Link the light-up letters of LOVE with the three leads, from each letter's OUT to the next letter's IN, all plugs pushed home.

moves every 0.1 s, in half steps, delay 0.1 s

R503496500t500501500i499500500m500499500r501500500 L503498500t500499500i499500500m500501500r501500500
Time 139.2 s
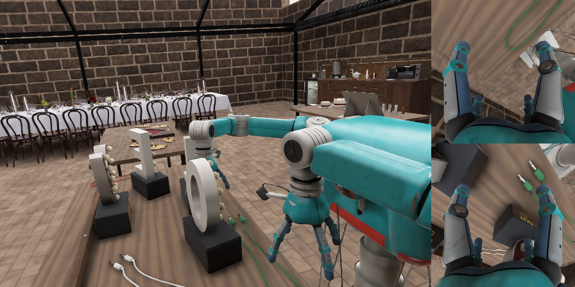C515 R482603464500600500527500404126t500427623i572500623m500572623r428500623e516560527 L537592365499600500472500596126t500573623i573500623m500427623r427500623e581549309

R511498498500508500500t500509500i491500500m500491500r509500500 L502488499500508500500t500491500i491500500m500509500r509500500
R525500492500522500500t500512500i488500500m500488500r512500500 L499476498500520500500t500488500i488500500m500512500r512500500
R541504486498538501500t500511500i489500500m500489500r511500500 L496460495499534498500t500489500i489500500m500511500r511500500
R555506479498552501500t500508499i490500499m500490499r510500499 L495446494499546498500t500491500i489500500m500511500r511500500
R562506473497562503500t500506500i490500500m500490500r510500500 L493438492497554497500t500494500i489500500m500511500r511500500e497464515
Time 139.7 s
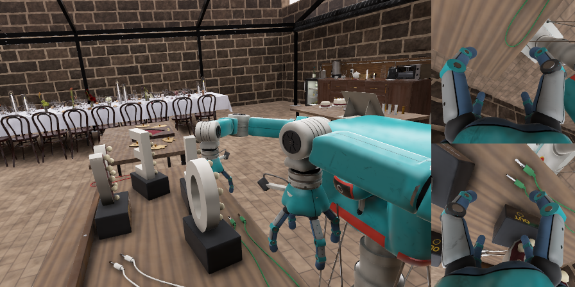C515 R489604462499600499506499400108t500439623i560500624m500560624r440500624e517561528 L536586364500600499491501600108t500561623i561500623m500439623r439500623e581548309

R563508472498566504500t500505500i489500500m500489500r511500500 L493434492495560497500t500495500i489500500m500511500r511500500e504442520
R560510472498568504500t500506500i488500500m500488500r512500500 L492430494495562497500t500495500i489500500m500511500r511500500e510432523
R558510469497568505500t500507500i489500500m500489500r511500500 L492430494495562497500t500494500i489500500m500511500r511500500e512430526
R555510466498568504500t500508500i489500500m500489500r511500500 L493430492492562497500t500493500i489500500m500511500r511500500e514434528
R554512464498568504500t500508500i488500500m500488500r512500500 L493428492493562498500t500492500i488500500m500512500r512500500e515438529
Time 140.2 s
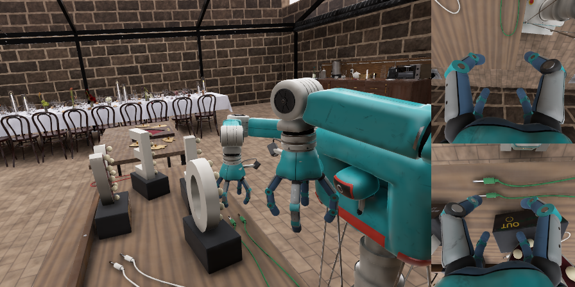C515 R505607454494600499446496416083t500449623i545500623m500545623r455500623e516561526 L534568362502600494546504589084t500552624i545500624m500455624r455500624e582533315

R552512466500568506500t500508500i488500500m500488500r512500500 L492426494493558498500t500491500i488500500m500512500r512500500e516442531
R551512467502568506500t500508500i488500500m500488500r512500500 L493426495494554500500t500491500i488500500m500512500r512500500e516448531
R549514465501568504500t500511500i488500500m500488500r512500500 L493436498496546501500t500489500i488500500m500512500r512500500e515456527
R551516464501568504500t500512500i494500500m500494500r506500500 L495450497496534501500t500488500i494500500m500506500r506500500e513466521
R549514465501564504500t500512500i495500500m500495500r505500500 L497470500498520501500t500487500i495500500m500505500r505500500e509480513
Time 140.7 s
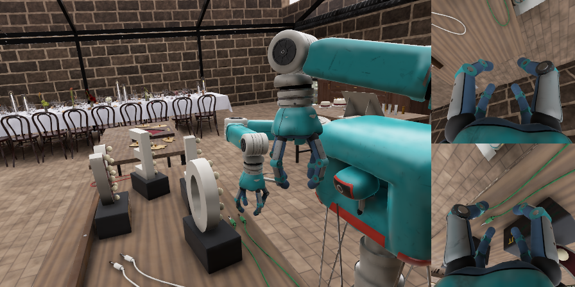C515 R520612443491599505405492470050t500464623i528500624m500528624r472500624e512562511 L531548360498599488584509554051t500536624i528500624m500472624r472500624e587516324

R546514468501562502500t500505500i497500499m500497499r503500499 L500486500t500497499i496500499m500504499r504500499
R539512475501552502500t500512495i479500491m500479491r521500491 Lt500487495i479500491m500521491r521500491
R528506481501538502500t500504500i499500500m500499500r501500500 Lt500495500i499500500m500501500r501500500
R516502488500522500500t500511497i487500495m500487495r513500495 Lt500488497i487500495m500513495r513500495
R507500496500510500500t500518493i480500489m500480489r520500489 Lt500482492i480500488m500520488r520500488
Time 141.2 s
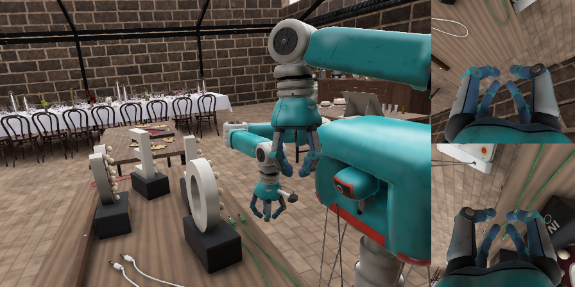C515 R529615437492599510401491510029t500476622i518500620m500517620r482500620e512564501 L531547360497599488586509551028t500524622i517500620m500483620r482500620e587515325

Rt500499501i507500502m500507502r493500502 Lt500502501i507500502m500493502r493500502
hold
hold
hold
hold
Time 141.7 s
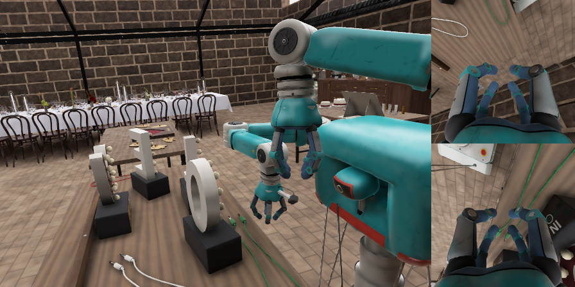C515 R529615437492599510401491512034t500476623i523500622m500523622r477500622e512564500 L531547360497599488586509551034t500524623i523500622m500477622r477500622e587515325

R503496500 L504496502
R503494500
hold
hold
R501498502
B503500495
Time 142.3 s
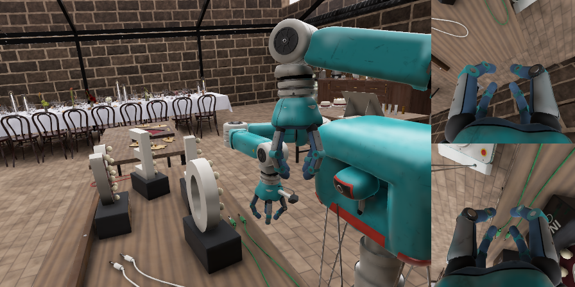C515 R529615437493599510401491512036t500475623i525500623m500525623r475500623e512564500 L531547360497599488586509551037t500525623i525500623m500475623r475500623e588515325

L503496500 B509500483
B518499466
L497498503 B526498450
R497500503 L493500504 B532497441
B535496438
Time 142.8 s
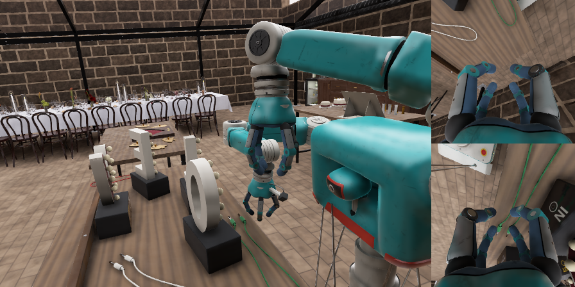C515 R523615443493599511403491521036t500475623i525500623m500525623r475500623e511564508 L518546367495599489590509543037t500525623i525500623m500475623r475500623e570515326

B536493443
R498498501 B534491453
B530490467
B523488481
R504496499498500501500 B515486497
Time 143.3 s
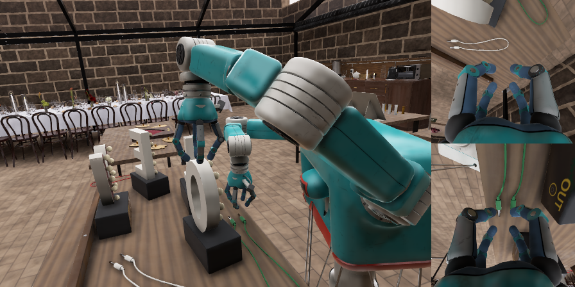C515 R509615464497599512412491546036t500475623i525500623m500525623r475500623e515564529 L483547391493599490598509517037t500525623i525500623m500475623r475500623e524515338

R506496498 L507494496
L509494495
hold
R498498501
hold
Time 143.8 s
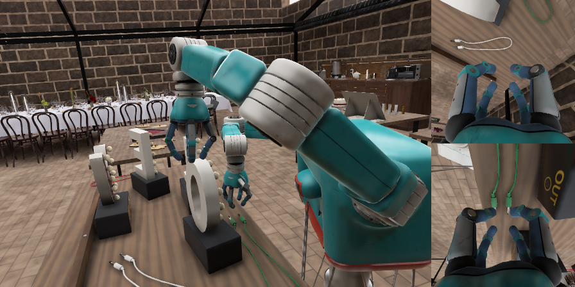C515 R506615464496599511412491546036t500475623i525500623m500525623r475500623e512564530 L481546391493599490598509517037t500525623i525500623m500475623r475500623e521515338

hold
hold
hold
hold
hold
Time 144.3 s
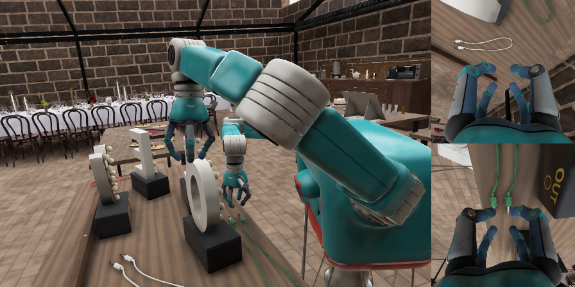C515 R506615464496599511412491547036t500475623i525500623m500525623r475500623e513564530 L480546392493599490598509517037t500525623i525500623m500475623r475500623e520515338

R498514494500498500500 B500500500
R491532489
R492536488500498500500
R490530488500496500500
R493518492 L499500498
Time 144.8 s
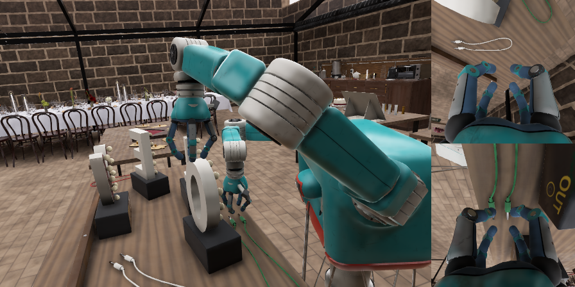C515 R505621462496599511412491546036t500475623i525500623m500525623r475500623e513567528 L481546392493599490598509516037t500525623i525500623m500475623r475500623e521515339

hold
hold
hold
hold
hold
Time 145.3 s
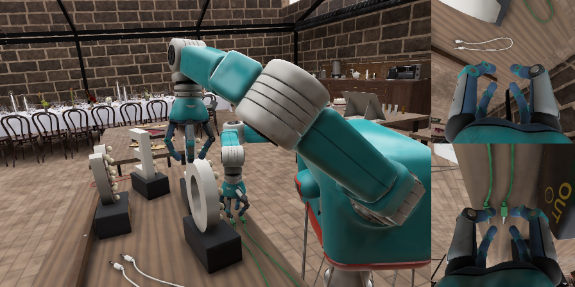C515 R504623461496599512411491545036t500475623i525500623m500525623r475500623e512569527 L480547392493599490598509517037t500525623i525500623m500475623r475500623e520515338

R500516500500498500500
R498534501500496500500
R500538503
R501534502
R502530499
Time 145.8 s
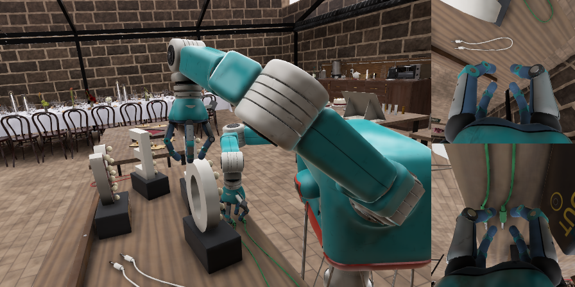C515 R503629462496599512410492543036t500475623i525500623m500525623r475500623e512573527 L480547392493599490598509517037t500525623i525500623m500475623r475500623e520515338

R503524500
R503514500
hold
R501506502t500499501i501500501 L501498502
Rt500498501
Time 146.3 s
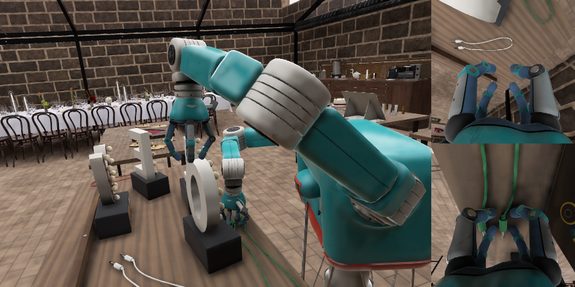C515 R503634461496599511410491543035t500476622i524500622m500525623r475500623e512576527 L481546392493599490598509517037t500525623i525500623m500475623r475500623e520515338

hold
L500496500
Rt500502501i498500501m500497500r503500500
R501504502t500503501i497500501m500496500r504500500
R501502502
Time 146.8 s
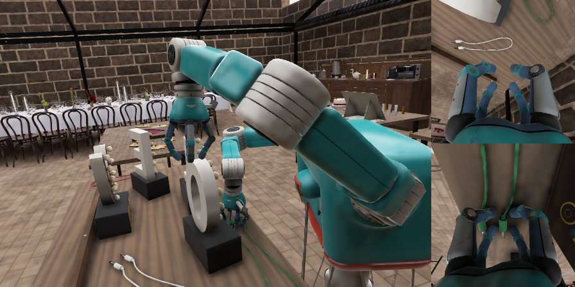C515 R503634461496599511410492543035t500476622i524500622m500525623r475500623e512576527 L481546392493599490598509517037t500525623i525500623m500475623r475500623e520515338

Rt500504500i496500500m500496500r504500500
Rt500505500i495500500m500496500r504500500
Rm500496500r504500500
Rt500504500i496500500m500496500r504500500
Rt500504500i496500500m500496500r504500500
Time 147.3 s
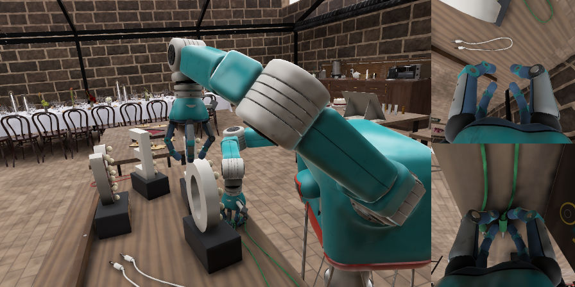C515 R503634461496599511410492543024t500482623i519500623m500519623r481500623e512576527 L481546392493599490598509517037t500525623i525500623m500475623r475500623e520515338

Rt500504500i496500500m500495500r505500500
Rt500504500i496500500m500501500r499500500
Rt500504501i496500501m500501500r499500500
Rt500499500i496500500
Rt500504497i493500496m500489495r511500495
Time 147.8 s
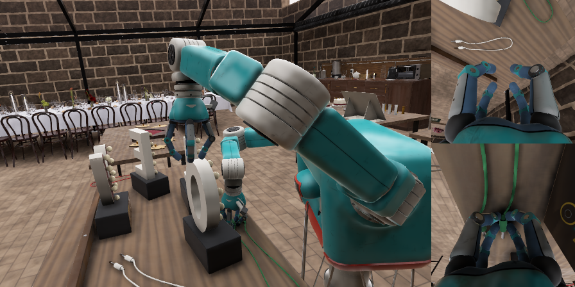C515 R503634461496599511410492543018t500487623i514500623m500518623r482500623e512576527 L481546392493599490598509517037t500525623i525500623m500475623r475500623e520515338

R500494503t500510493i484500490m500480490r520500490
R501484502t500516490i479500485m500475485r526500485
R503470500t500512493i483500489m500481489r520500489
R503462500t500511494m500480489r520500489
R500462500
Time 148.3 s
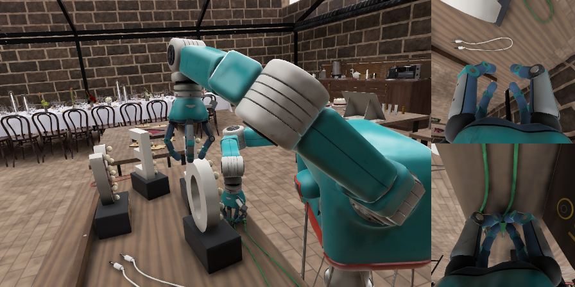C515 R503631461496599511410492543012t500489621i511500621m500514622r485500622e512574527 L480546392493599490598509517037t500525623i525500623m500475623r475500623e520515338

R500468500t500508496i487500493m500484492r517500492
R501478502
R503484500r517500491
Rt500509495
hold
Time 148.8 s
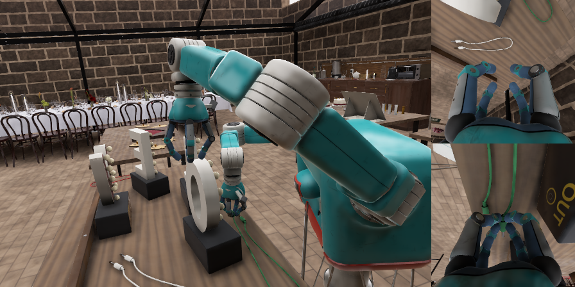C515 R503625462496599511410492543012t500489622i511500621m500514622r485500623e512570527 L480546392493599490598509517037t500525623i525500623m500475623r475500623e520515338

hold
R505494493500486500500 L505500522504496505500t500495500i496500500m500504500r504500500
R511488485501470502500 L507502544510490512500
R517482477501454502500 L509504566521486524500i496500500m500504500r504500500
R522480470501442502500 L511508577530484535500t500495500i495500500m500505500r505500500
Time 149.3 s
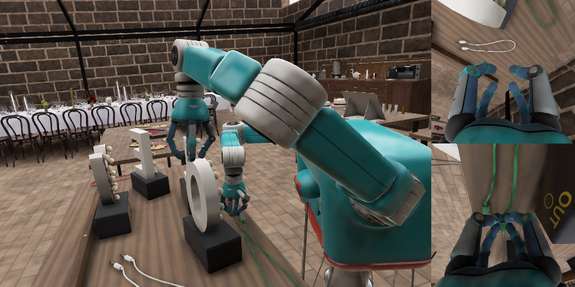C515 R504623460495599511406491533012t500489622i511500621m500514622r485500623e511569526 L481547397489599494597512521031t500522623i523500623m500477623r477500623e520514340

R522482468503436503500 L511508580535484544500t500496500
R522484468503434503500e494482471 L512508582537484550500t500496500i495500500m500505500r505500500e519484494
R525490465503434503500e494484471 L514508583532484546500t500495500i495500500m500505500r505500500
R525496465503434503500 L514508580525484539500i495500500m500505500r505500500
R525504468503434503500 L508516562517488525500t500495500i495500500m500505500r505500500
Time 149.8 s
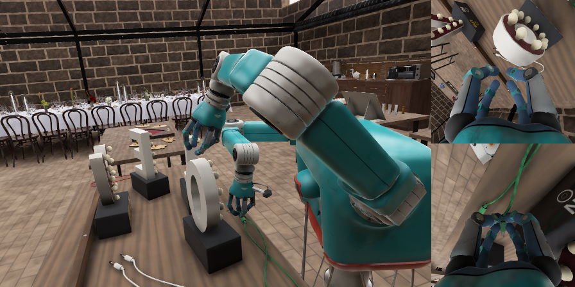C515 R510620451486599508404489474012t500489622i511500621m500514622r485500623e509565519 L482549419450585517582540542020t500516623i517500623m500483623r483500623e523511340

R524510469501434504500 L504524536508492512500t500495500i495500500m500505500r505500500
R524514466500432506500 L502530514t500495500i495500500m500505500r505500500
R524516466500434503500 L502532506t500495500i495500500m500505500r505500500
R521518466500438503500 L503528500t500495500i495500500m500505500r505500500
R518516469500442503500 L502520499t500495500i495500500m500505500r505500500
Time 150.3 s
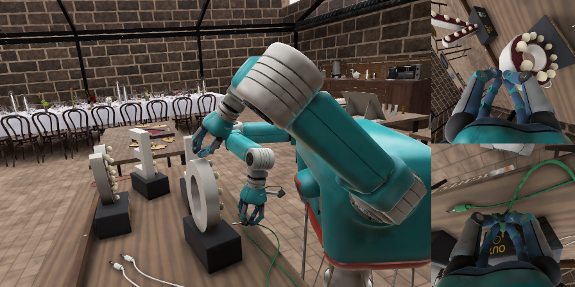C515 R516623442480598498439486422012t500489622i511500621m500514622r485500623e508566512 L483556429439577519573546550006t500509623i511500623m500489623r489500623e521510347

R515510474498454501500 L502518499t500495500i494500500m500506500r505500500
R508506482498468501500 L502522499i494500499m500506499r504500500
R502504490500484500500 L502522499500500497500t500492495i488500493m500512493r509500495
Lt500485491i478500486m500522486r518500488
R500498500500500500500 L499522498t500480487i472500479m500528479r525500482
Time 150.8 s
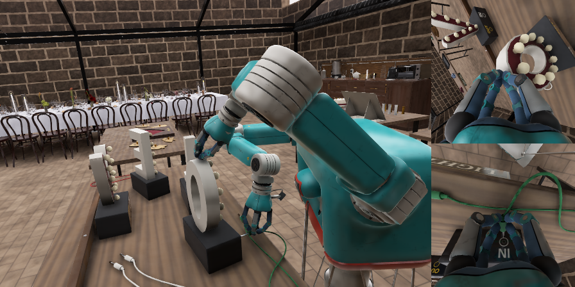C515 R519626435481598491472485405012t500489622i511500621m500514622r485500623e508568509 L483558429438575521572546551000t500505624i507500624m500493624r494500623e520511347

hold
Lt500481488i474500481m500526481
L499518498
L499516498
hold
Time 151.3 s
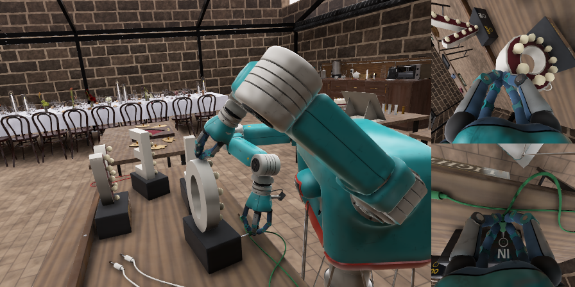C515 R519626435480598490472485405012t500489622i511500621m500514622r485500623e508568509 L483558429438575521573546551000t500505624i506500624m500494624r495500622e520511347

hold
Lr524500483
hold
hold
R489496494
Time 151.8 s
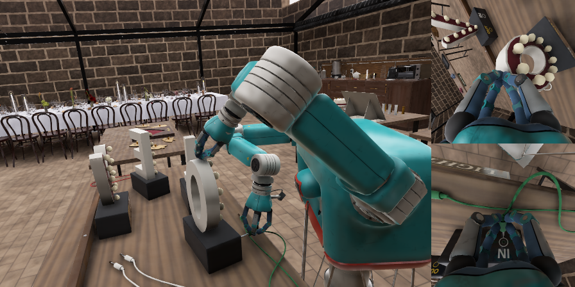C515 R519626435480598490472485405012t500489622i511500621m500514622r485500623e508568509 L483558429438576521573546551000t500505624i506500624m500494624r495500622e520511347

R478494487499500498500
R478496487
R485498492
R488498495
R488498495
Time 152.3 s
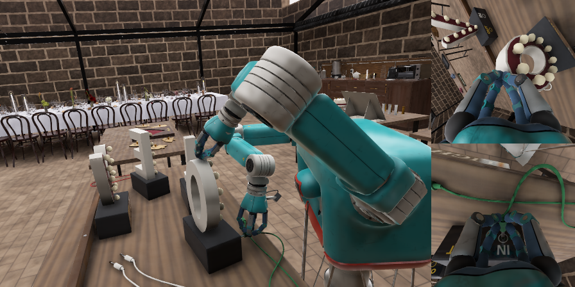C515 R515626433481598490471485405012t500489622i511500621m500514622r485500623e508568508 L483558429438576521573546551000t500505624i506500624m500494624r495500622e520511347

R489498494
R489498494
hold
hold
hold
